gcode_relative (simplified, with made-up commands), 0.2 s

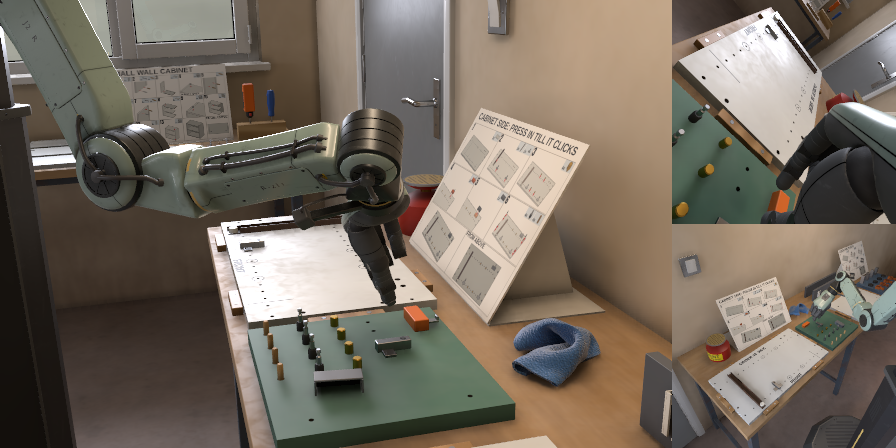R 527 223 77, 16 22 -96, -68 73 5, 13, tips 20 34 148, 21 79 150, 7 52 90, -13 48 80. Base. Camera 1021 -616 457, -54 79 -28, 83 55 -4

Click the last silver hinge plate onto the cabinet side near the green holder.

G91 G1 X25.9 Y-13.5 Z-5.5 A0.0 B0.0 C0.0 S12.7
